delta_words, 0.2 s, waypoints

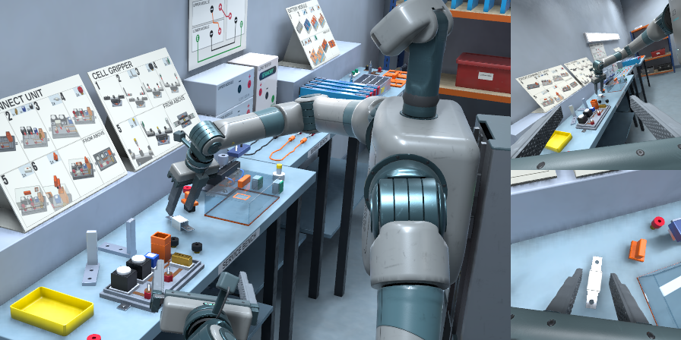R -173 806 1808, -29 89 34, 76 0 65, 52. L -65 595 1061, -11 7 99, 98 18 10, 128. Base. Camera 868, 2 36 93, 100 -4 0

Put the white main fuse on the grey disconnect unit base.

R right 1 down 7 tipaway 0 L right 0 tipaway 0 B500500500
